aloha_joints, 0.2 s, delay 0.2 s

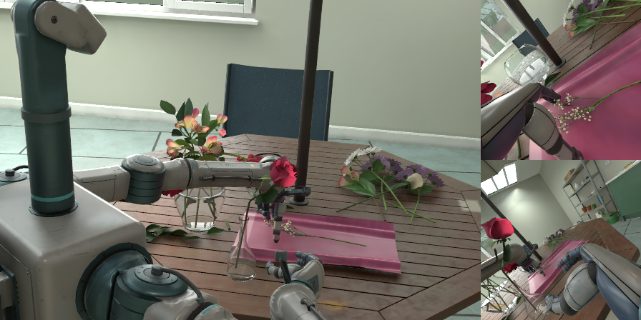R joints 78 76 77 132 -33 26 -3, 509 -70 130, 27 93 -26, 96 -28 1, 55, tips 15 12 122, 23 82 123, 6 83 122, -8 31 79, -18 32 70. L joints 84 8 82 26 -97 -75 92, 774 191 16, 1 -5 -100, -75 -67 2, 93, tips 15 10 122, 24 -104 119, 6 -105 123, -9 -32 79, -18 -32 70. Torso joints 678. Camera -310 -741 756, 66 66 -36, 72 -69 4
[1.473, 0.136, 1.432, 0.459, -1.687, -1.312, 1.614, 1.00, 0.015, 0.010, 0.122, 0.024, -0.104, 0.119, 0.006, -0.105, 0.123, -0.009, -0.032, 0.079, -0.018, -0.032, 0.070, 1.361, 1.332, 1.352, 2.304, -0.581, 0.460, -0.051, 0.59, 0.015, 0.012, 0.122, 0.023, 0.082, 0.123, 0.006, 0.083, 0.122, -0.008, 0.031, 0.079, -0.018, 0.032, 0.070, 0.678]

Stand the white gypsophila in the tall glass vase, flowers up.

[1.473, 0.136, 1.432, 0.458, -1.687, -1.312, 1.614, 0.96, 0.015, 0.005, 0.122, 0.024, -0.099, 0.120, 0.006, -0.099, 0.123, -0.009, -0.032, 0.078, -0.018, -0.033, 0.071, 1.361, 1.332, 1.352, 2.304, -0.581, 0.460, -0.051, 0.59, 0.015, 0.012, 0.122, 0.023, 0.082, 0.123, 0.006, 0.082, 0.122, -0.008, 0.031, 0.078, -0.018, 0.033, 0.071, 0.678]
